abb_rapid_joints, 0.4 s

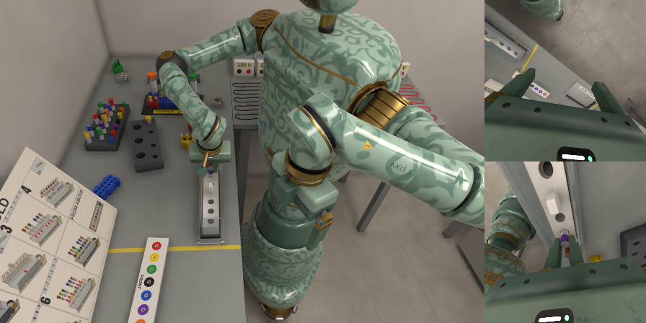R joints 80 14 -92 106 -142 127 -15, 341 -43 91, -11 -22 -97, 90 -45 0, 15. L joints 136 70 -108 119 158 -127 95, 355 330 327, 1 0 -100, 0 100 0, 110. Torso joints 400. Base. Camera 619 559 805, -38 -59 -72, -87 50 5
T_ROB_R: MoveAbsJ [80.3,13.6,-91.5,105.9,-142.3,126.6,-15.1], vmax, fine, tool0;
T_ROB_R: g_MoveTo 15.1;
T_ROB_L: MoveAbsJ [136.5,69.8,-108.0,119.3,158.1,-127.4,95.0], vmax, fine, tool0;
T_ROB_L: g_MoveTo 110.0;
Set_torso [400.5];
Set_base [0.0,0.0,0.0];

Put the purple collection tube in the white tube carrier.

T_ROB_R: MoveAbsJ [80.4,13.4,-91.8,105.5,-142.4,126.8,-15.3], vmax, fine, tool0;
T_ROB_R: g_MoveTo 25.0;
T_ROB_L: MoveAbsJ [136.5,69.7,-108.0,119.2,158.1,-127.4,94.9], vmax, fine, tool0;
Set_base [0.1,-0.1,0.0];
